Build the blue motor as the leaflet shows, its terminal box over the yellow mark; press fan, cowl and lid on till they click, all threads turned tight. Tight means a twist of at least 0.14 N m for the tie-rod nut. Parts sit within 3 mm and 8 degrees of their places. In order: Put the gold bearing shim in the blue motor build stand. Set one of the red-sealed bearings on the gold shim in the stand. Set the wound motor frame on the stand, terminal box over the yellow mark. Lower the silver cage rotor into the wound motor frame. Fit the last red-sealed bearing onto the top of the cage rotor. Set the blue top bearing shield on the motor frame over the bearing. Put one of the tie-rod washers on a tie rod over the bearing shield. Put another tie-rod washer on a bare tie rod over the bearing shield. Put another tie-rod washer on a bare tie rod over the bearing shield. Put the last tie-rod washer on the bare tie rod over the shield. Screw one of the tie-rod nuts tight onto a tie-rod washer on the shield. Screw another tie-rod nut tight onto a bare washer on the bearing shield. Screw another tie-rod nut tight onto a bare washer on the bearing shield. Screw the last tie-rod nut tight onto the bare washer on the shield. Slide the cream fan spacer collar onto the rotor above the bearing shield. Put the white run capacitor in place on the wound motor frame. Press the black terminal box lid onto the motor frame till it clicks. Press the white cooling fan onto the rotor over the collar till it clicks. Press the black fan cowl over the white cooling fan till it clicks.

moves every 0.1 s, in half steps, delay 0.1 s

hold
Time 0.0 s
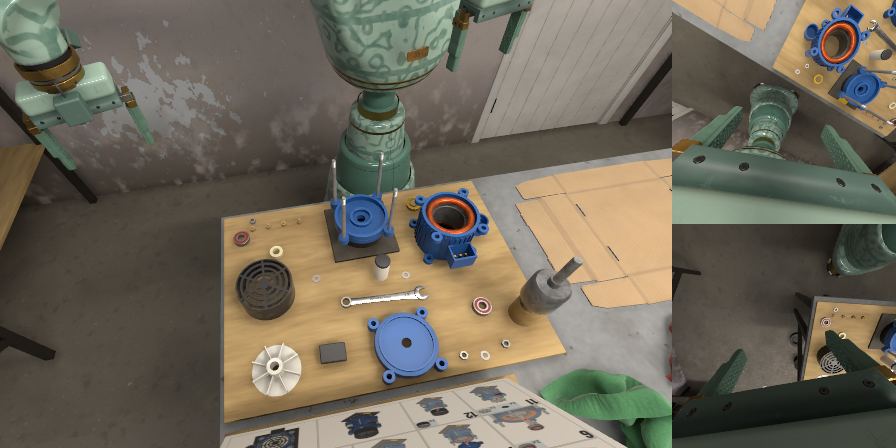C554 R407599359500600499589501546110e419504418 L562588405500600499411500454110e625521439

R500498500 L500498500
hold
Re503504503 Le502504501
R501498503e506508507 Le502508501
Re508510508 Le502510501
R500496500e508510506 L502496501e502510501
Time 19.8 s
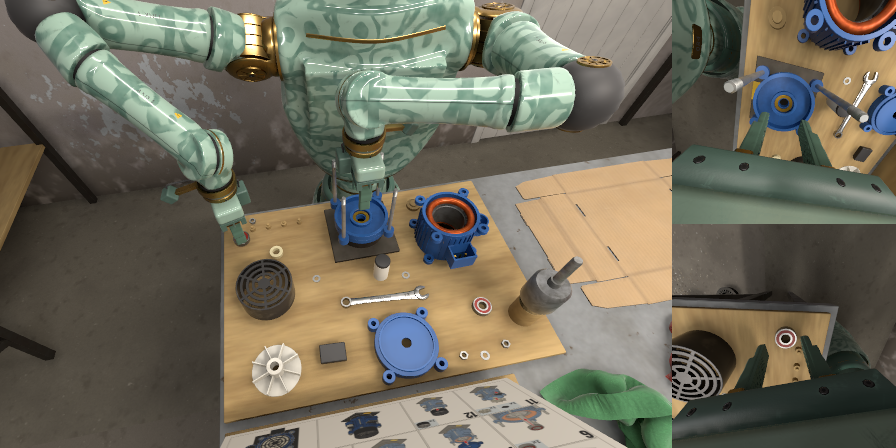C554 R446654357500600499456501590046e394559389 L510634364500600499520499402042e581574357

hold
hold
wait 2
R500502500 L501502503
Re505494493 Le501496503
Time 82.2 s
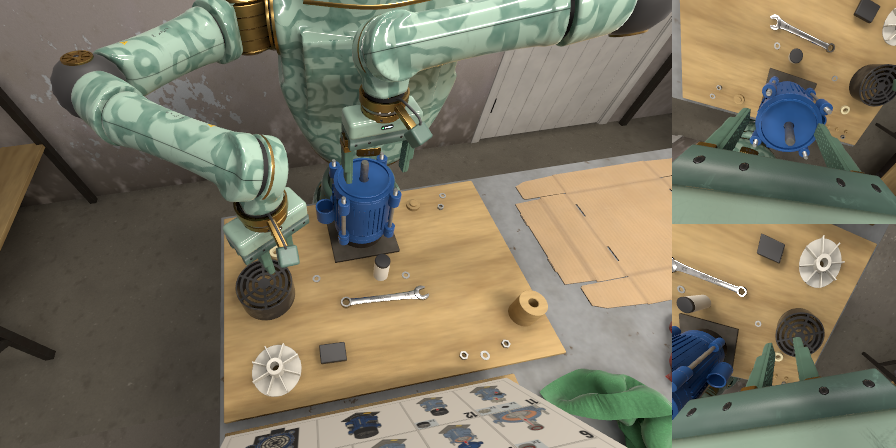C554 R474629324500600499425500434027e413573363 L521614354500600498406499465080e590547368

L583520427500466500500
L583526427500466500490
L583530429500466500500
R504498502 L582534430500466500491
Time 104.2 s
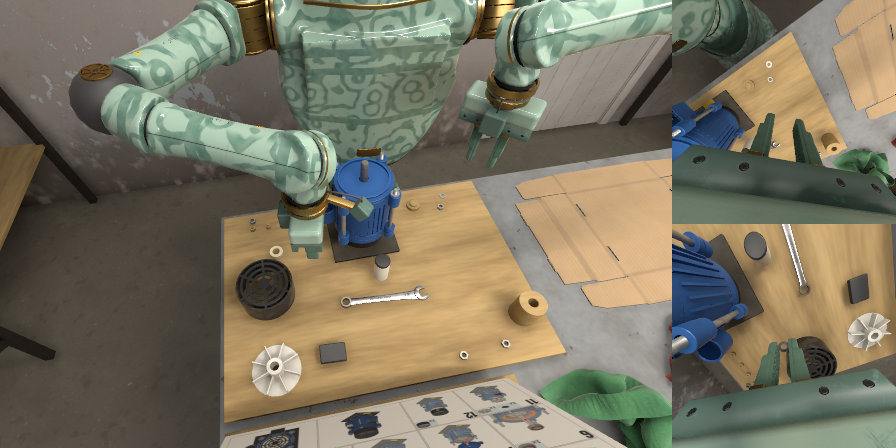C554 R488631335501600499504499400014e420572359 L563615369501600499583499445027e632555389

R530410532500440500500
R537424542501424503500
R541448546501416503500
R541468546500416500500
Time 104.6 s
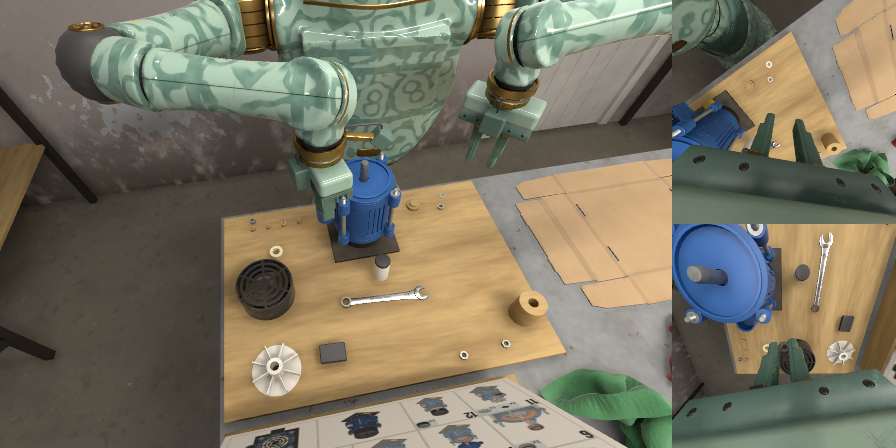C554 R496615344500600499554499416014e426560359 L563615369501600499583499445027e632555389

R534486538501430498500
R523496527501448498500
R513500514500472500500
hold
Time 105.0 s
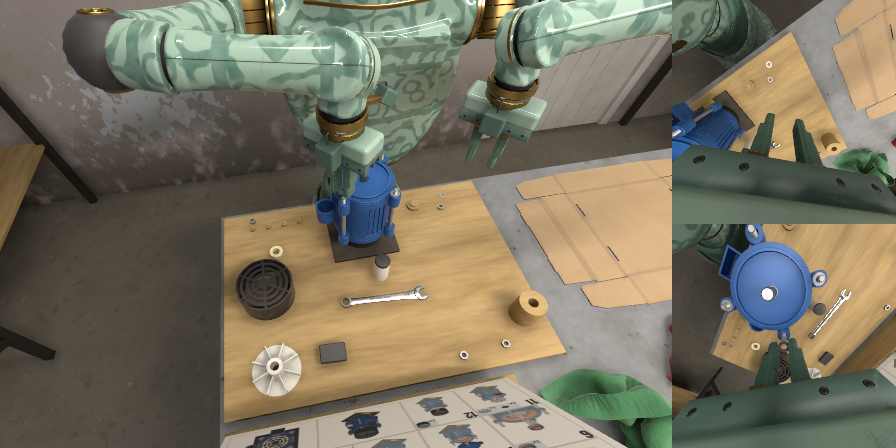C554 R502613350500600499583499444014e430557358 L563615369501600499583499444027e632555389

hold
hold
R499500502500500500500
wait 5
R500512500
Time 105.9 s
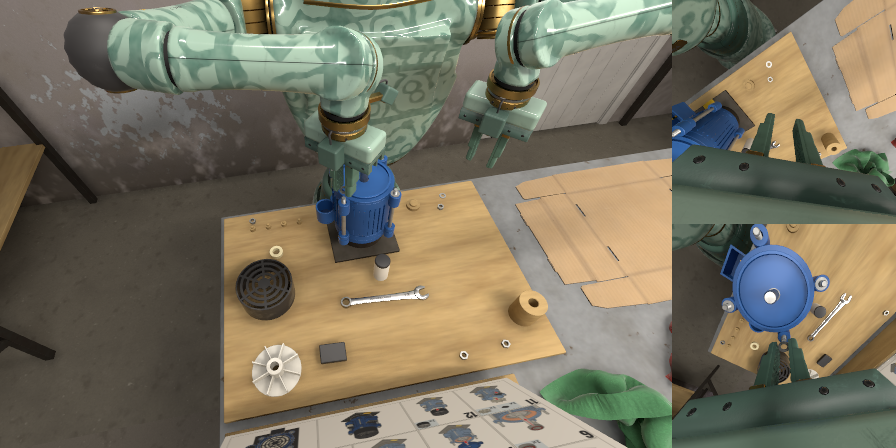C554 R502613350500600499583499444014e430557358 L563615369501600499583499445027e632555389

R498524499
R498524499
R499516502
R499510502
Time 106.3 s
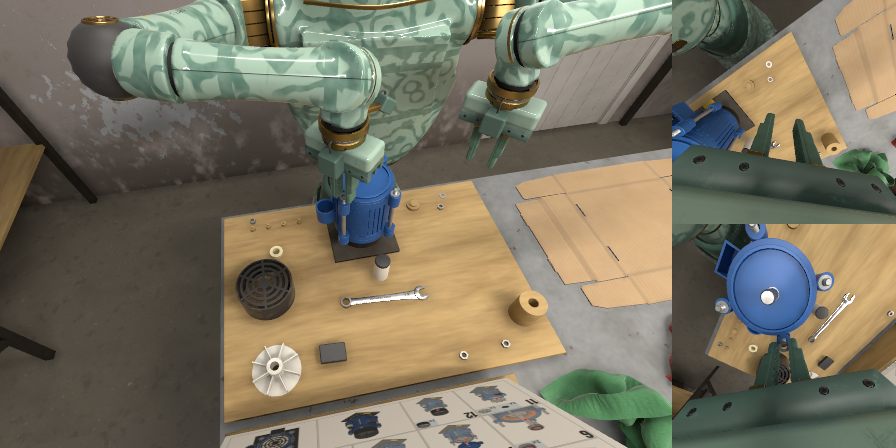C554 R502618350500600499583499444014e430560358 L563615369501600499583499445027e632555389

R500506500
hold
hold
hold
R499508502
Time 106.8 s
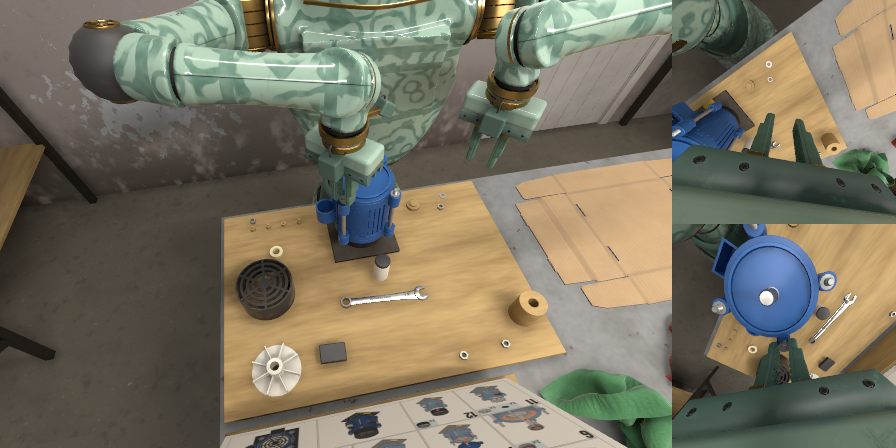C554 R502619349500600499583499444014e430560357 L563615369501600499583499445027e632555389

R499514502
R499510502
hold
hold
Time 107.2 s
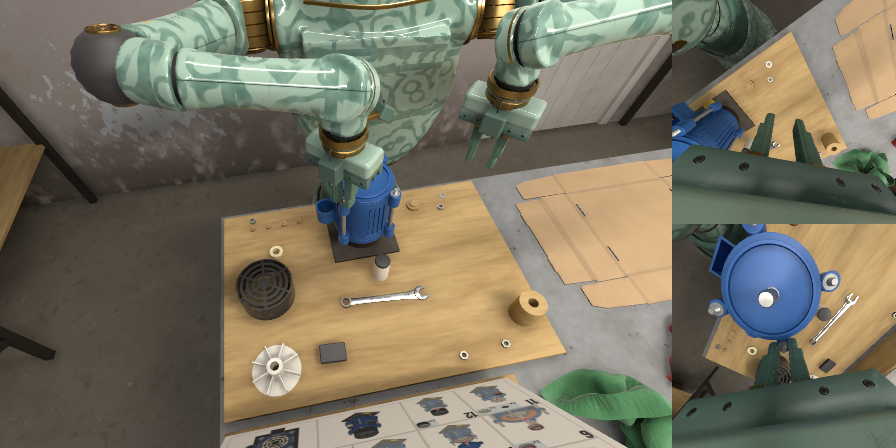C554 R501621350500600499583499444014e430562357 L563615369501600499583499444027e632555389

R500498500502500501500
hold
hold
R501500503500500500510
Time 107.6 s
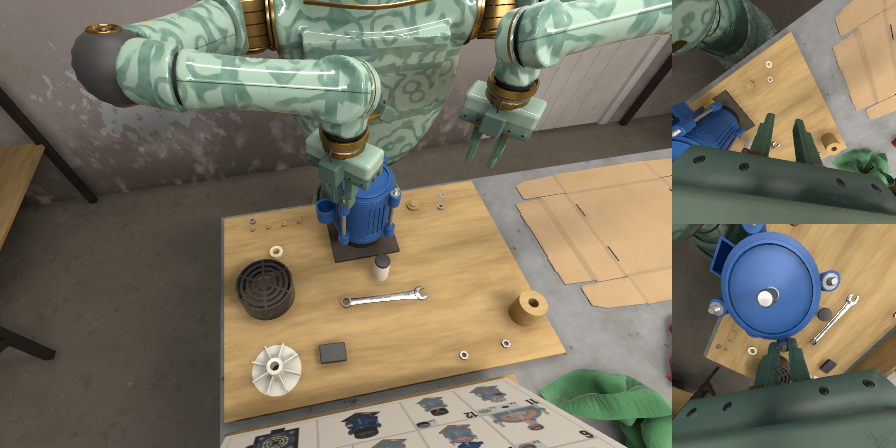C554 R501621349500600500583500444014e430562357 L563616369501600499583499445027e632555389

R501500503500500500508
hold
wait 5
R497500501
hold
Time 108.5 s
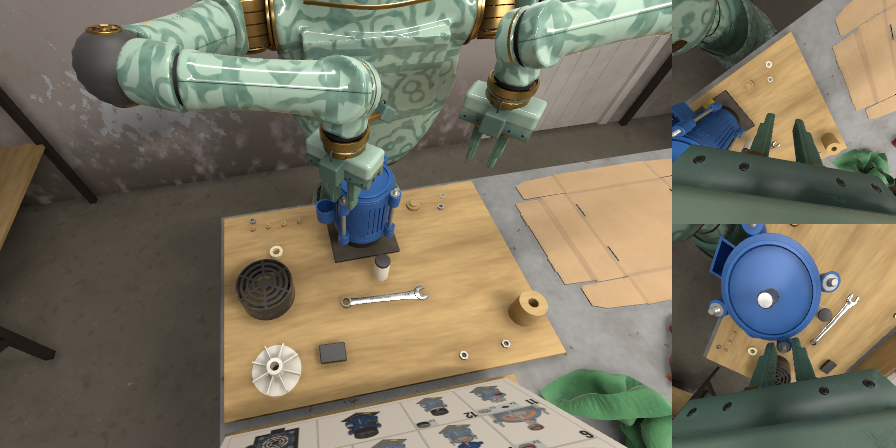C554 R501621350500600500583500444022e430562357 L563615369501600499583499444027e632555389

hold
R500498500
hold
R499496502
R499482502
R500468500
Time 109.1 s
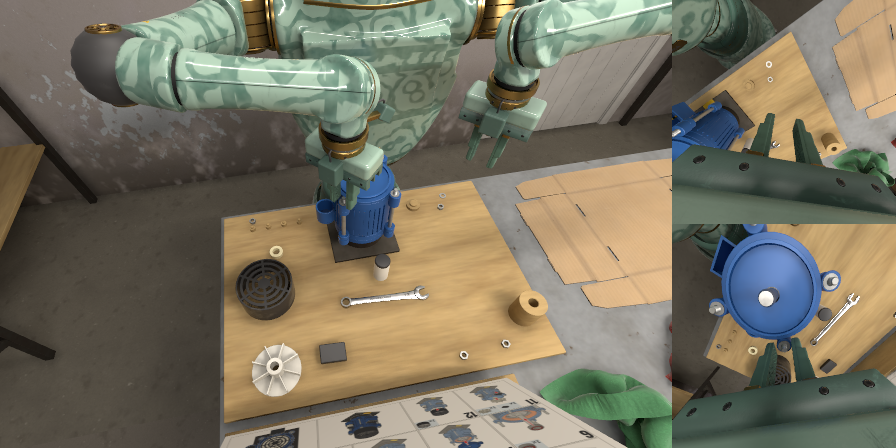C554 R501620350500600500583500444022e430561357 L563616369501600499583499444027e632555389

R500462500
R499464502
R499478502
hold
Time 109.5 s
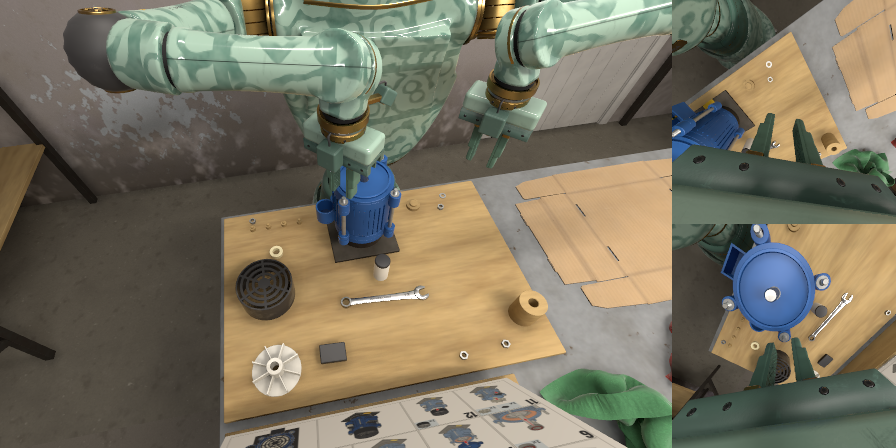C554 R501613350500600500583500444022e430557359 L563616369501600499583499445027e632555389

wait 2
R502500501 L500500500
Re500502500 Le500496500
R500502500e499498502 L499502502e499488502
Re498492504 Le497484501
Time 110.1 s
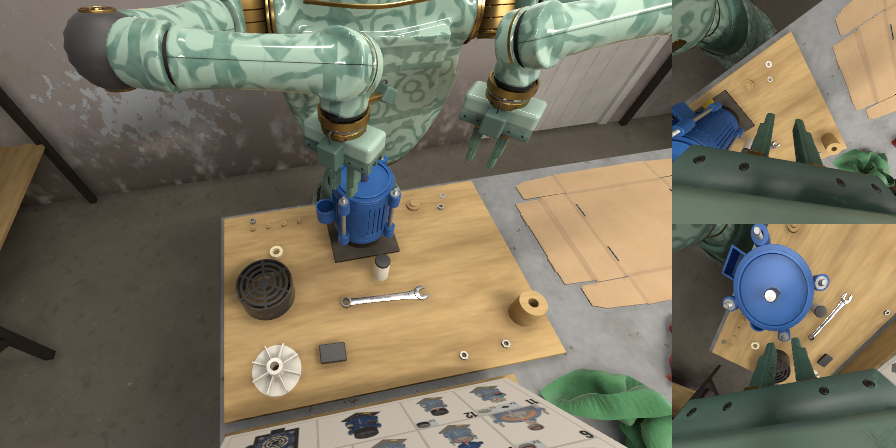C554 R501613349500600500583500444022e430557359 L563615369501600499583499445027e632553389

Re498488504 Le500486500
Re499484506 Le499482502
Re500484504 Le497480501
Re499484506 Le499482502
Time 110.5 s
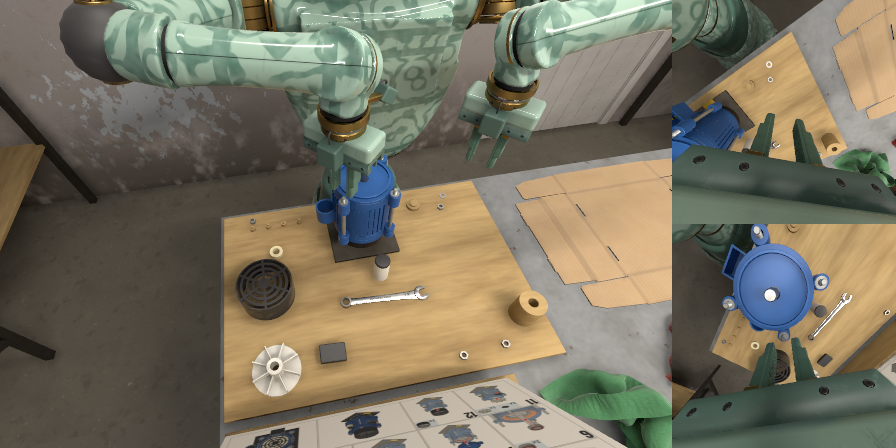C554 R501613350500600500583500444022e430553360 L563616369501600499583499445027e631550389

Re499482506 Le497478501
Re501480507 L501500503e497476503
R501498503e501480507 Le497478503
Re502482505 Le497480501
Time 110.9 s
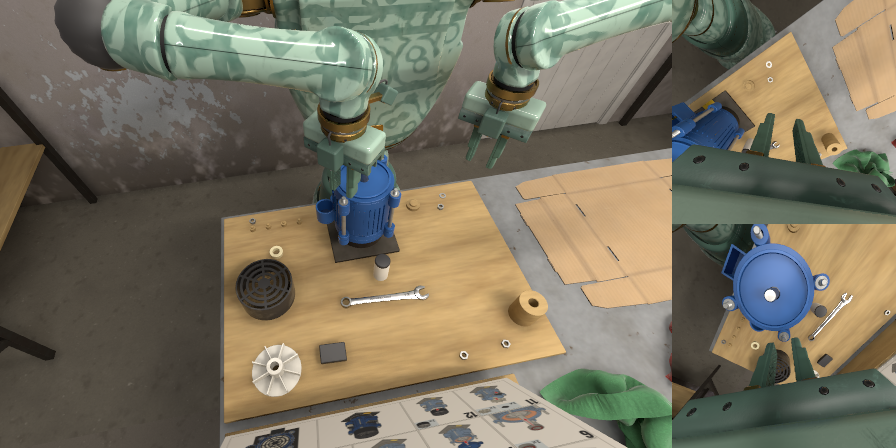C554 R501613349500600500583500444022e431549361 L563616369501600499583499444027e631545390

Re500484504 Le497482501
Re500486504 L500498500e497486501
L500496500e497486501
R499496502e497492503 Le500490500
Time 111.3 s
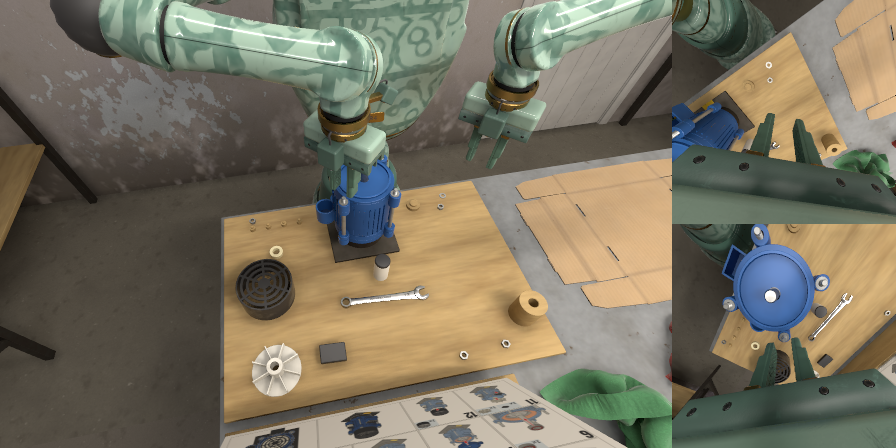C554 R501613349500600500583500444022e431546362 L563616369501600499583499444027e630541390

Re499492502
hold
hold
hold
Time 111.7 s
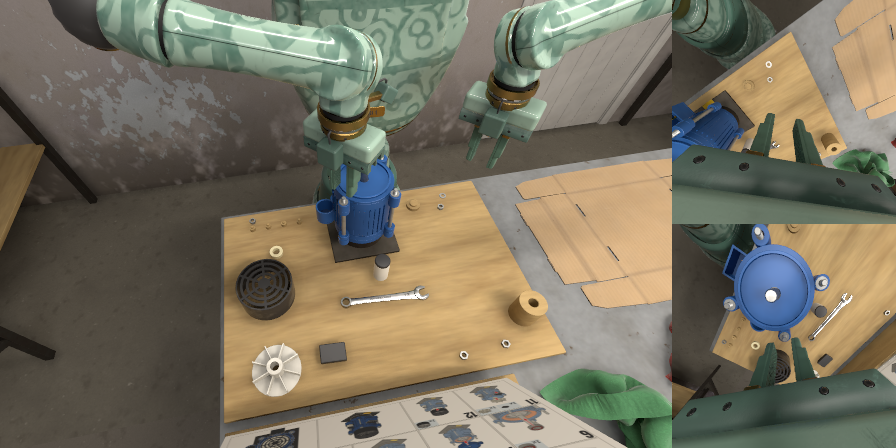C554 R501613350500600500583500444022e431545362 L563616369501600499583499444027e630541390

hold
R476502510498492499503 L497518512
R448506521498484499500 L496540524
R419512531501476498500 L492564534
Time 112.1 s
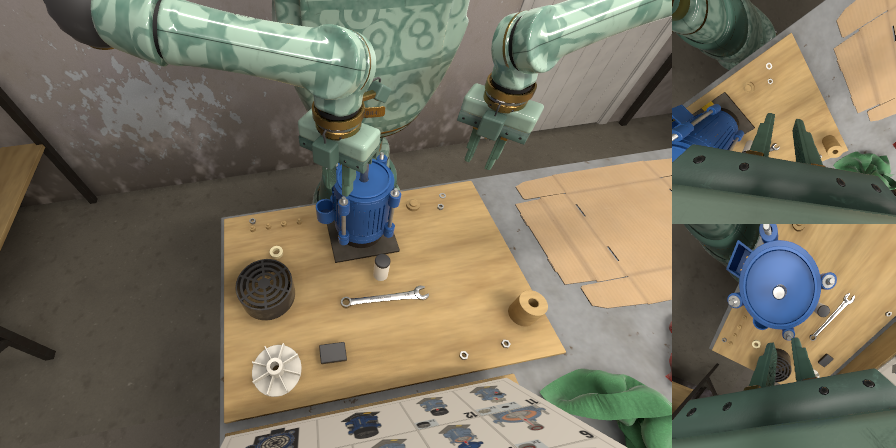C554 R496614352500600499586499449025e426545364 L563620371500600499583499444027e629543389

R401518538501470498500 L491580542
R396530540500468500500 L490590548
R398538541499468502500 L492592549
R401548538501470503500 L493590547
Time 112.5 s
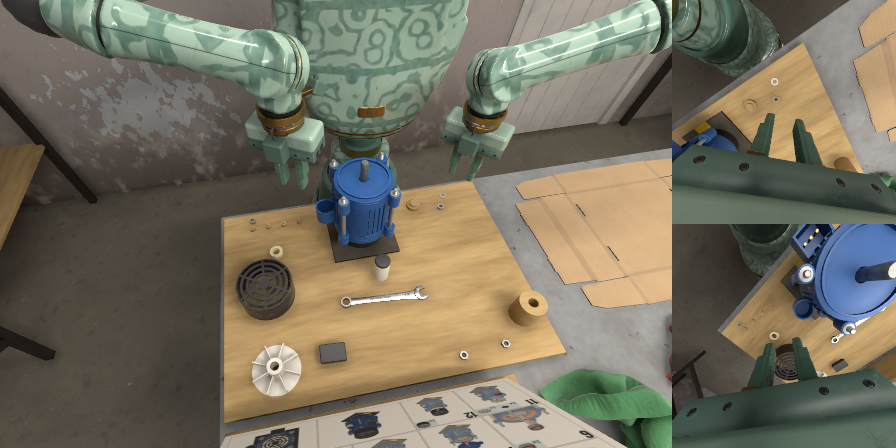C554 R474620360501600499596499471025e405547376 L561640381501600499583499445027e627556386

R406558538502472501500 L492584544
R416572534500474500500 L493566536e482546492
R427582530500478500500 L495546526
R442592523499484502500 L499524513
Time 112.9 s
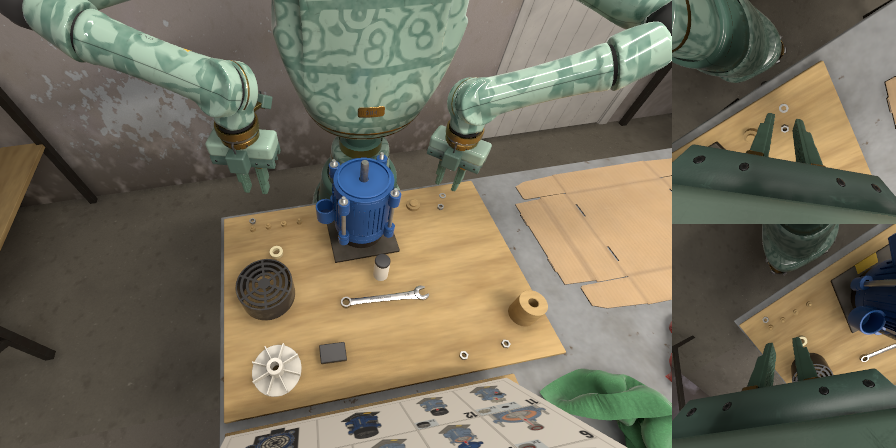C554 R455636367501600499600499490025e392554390 L559655388500600499583499445027e624567384

R461598516499488502500
R476586510 L502500501
R490562504500498500500
R497532503
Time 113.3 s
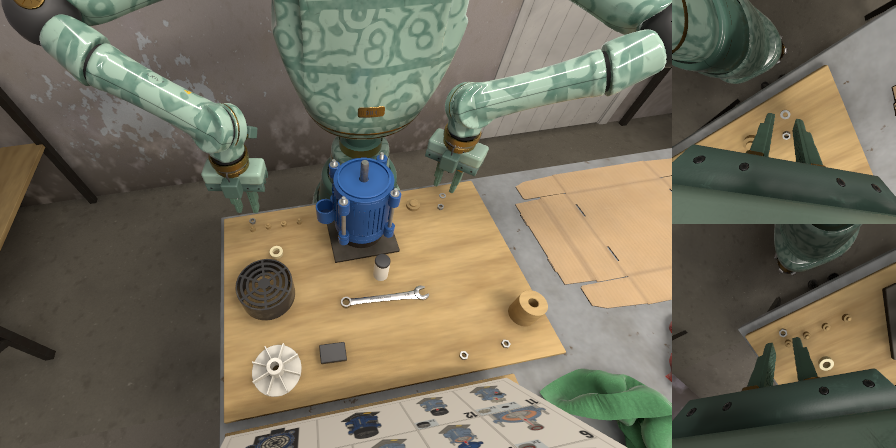C554 R449654369501600499600499496025e391561391 L559656389500600499583499445027e624568384

hold
hold
hold
hold
hold
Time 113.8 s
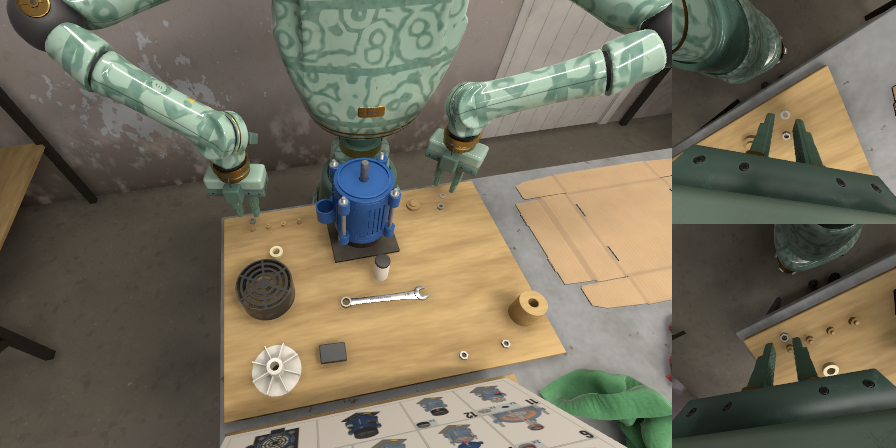C554 R449655370501600499600499496025e391562391 L559656389500600499583499445027e624568384

R501498498
hold
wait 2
L501518498
L503536497
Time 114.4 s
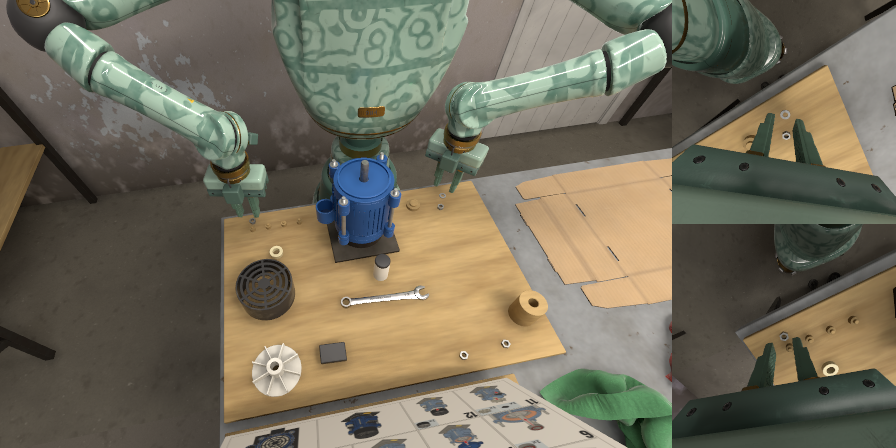C554 R449655369501600499600499496025e391562391 L559656389500600499583499445027e623569384

L503536499
L500526500
L500512500
L500504500
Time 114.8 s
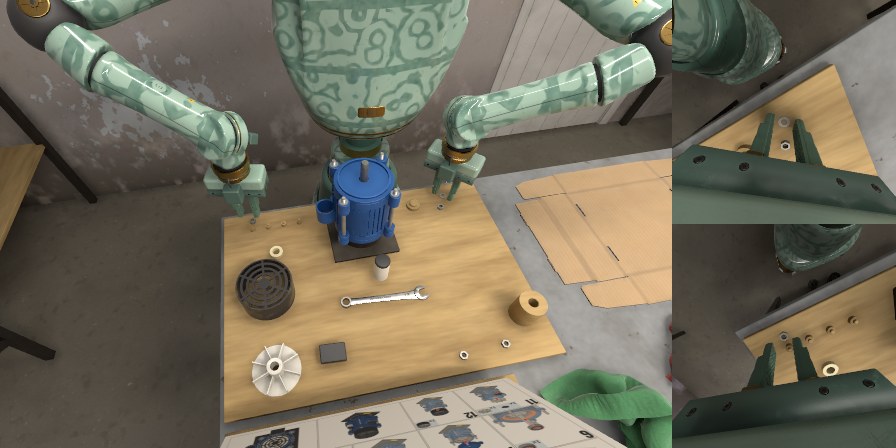C554 R449655369501600499600499496025e391562391 L560663388500600499583499445027e623572385

hold
L500502500501500498473
hold
hold
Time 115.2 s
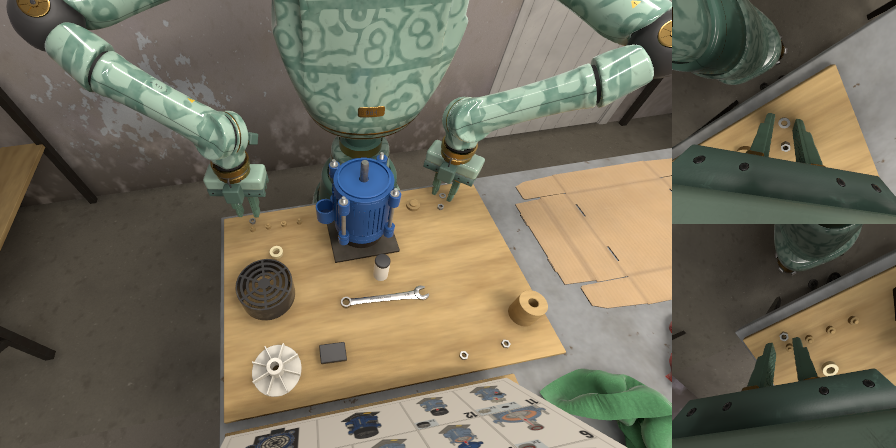C554 R449655369501600499600499496025e391562391 L559663388500600499583499444015e622572384

hold
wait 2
L502476501
L500446500
L493416497
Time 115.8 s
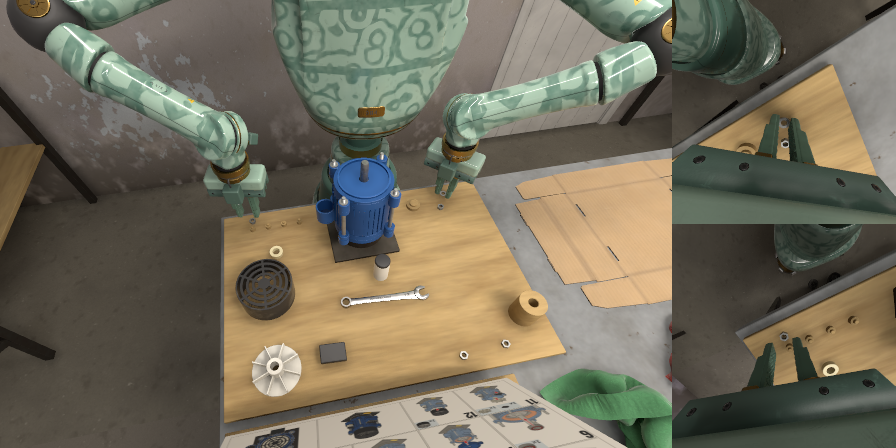C554 R449655369501600499600499496025e391562391 L560657388501600499583499445015e623569384

L486398496500500500500
L476390494e495430487
L467390490e482428481
L453396487e467434475
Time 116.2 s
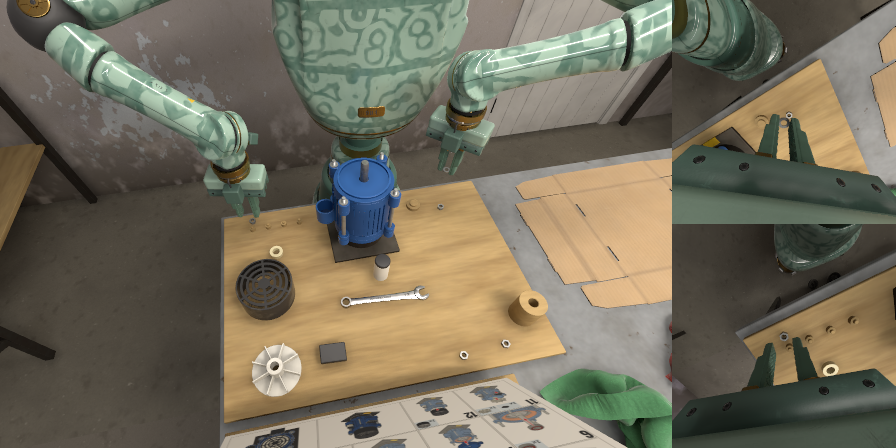C554 R449655369501600499600499496025e391562391 L555634387500600498583499445015e623555382

L439406485
L422420480
L408436476
L398456474
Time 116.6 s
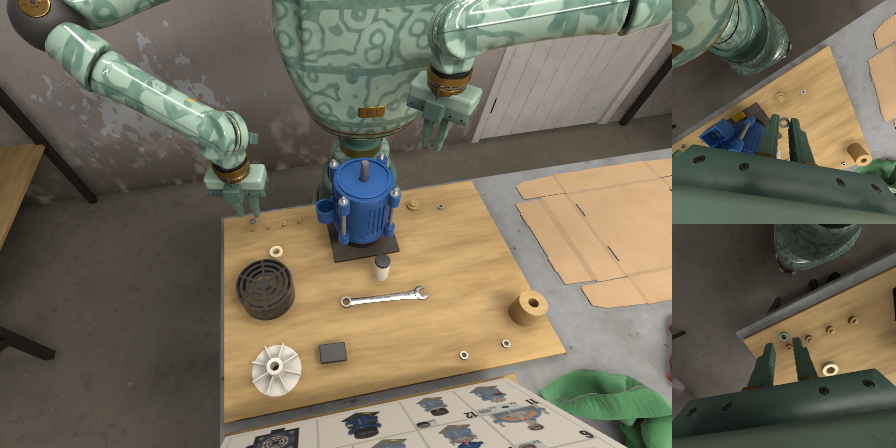C554 R449655369500600499600500496025e391562391 L539617383501600499583498445015e608545374

L399472472
L416488477
L439498485
L468500493
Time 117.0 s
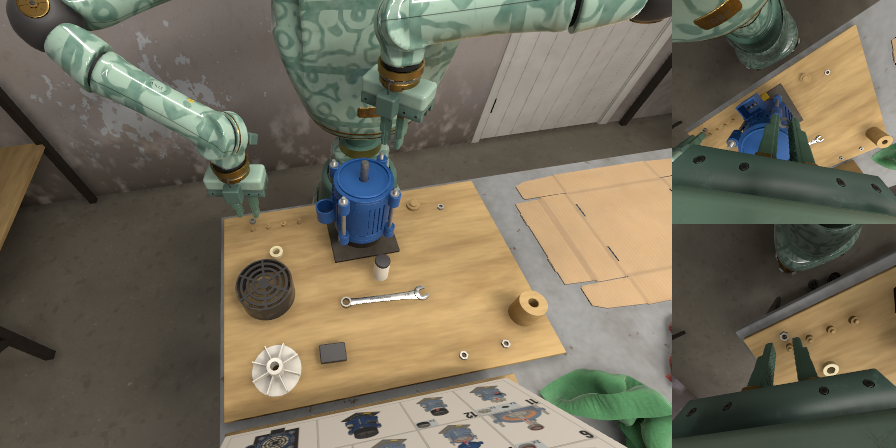C554 R449655369501600499600499496025e391562391 L521613378501600499583499445015e591544369

L490500498
hold
hold
hold
hold
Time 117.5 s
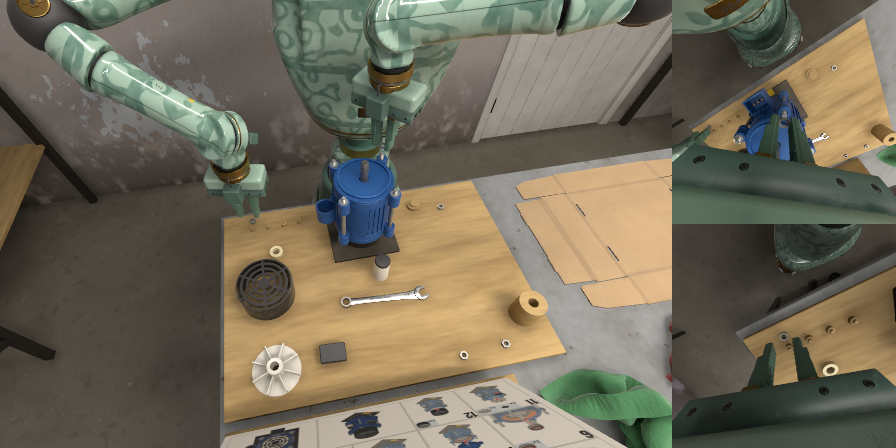C554 R449655369501600499600499496025e391562391 L519613377501600499583499444015e589544368

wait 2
L502512501
L502524501
L502524501499500502500
L500516500
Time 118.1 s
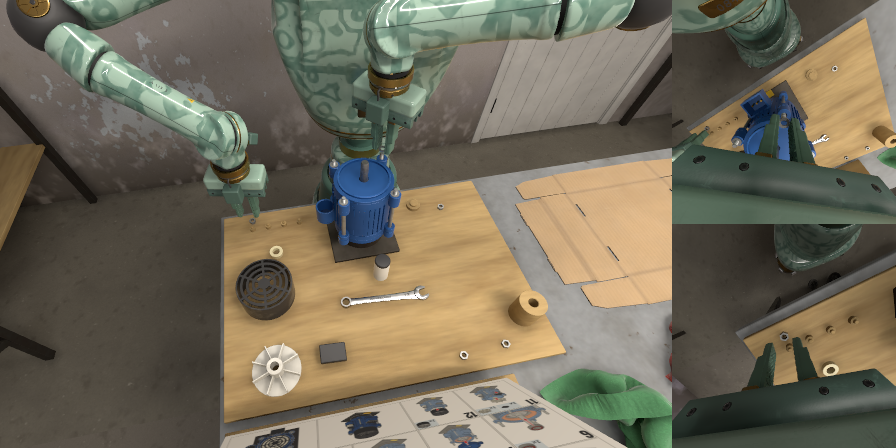C554 R449655369501600499600499496025e391562391 L520617377501600499583499445015e590547368

L501510503
L501506503
hold
L500500500
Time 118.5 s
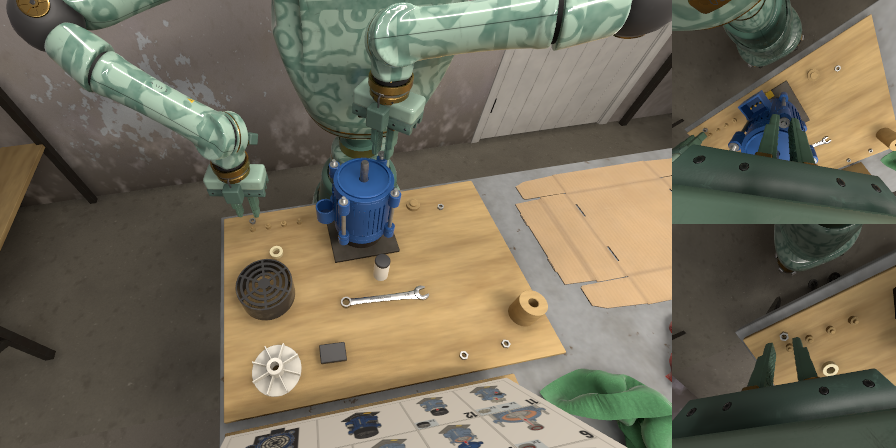C554 R449655369501600499600499496025e391562391 L520619378500600499583499445015e590548368

hold
hold
L500508500
L502514501
L501510503
